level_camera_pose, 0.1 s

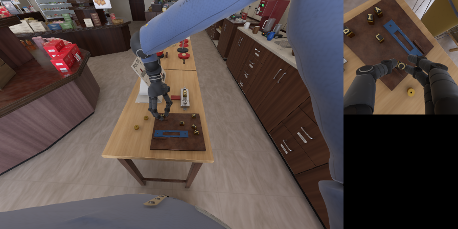R -48 464 426, 17 90 -41, -73 -16 -66, 21, tips 0 -20 176, 15 26 178, -15 21 177. Camera 1370, 0 74 68, 100 0 0
R488616357517590459427484434021t500500500i500500500m500500500

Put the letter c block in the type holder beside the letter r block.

R492615363531590468451486414006t500506498m500493497
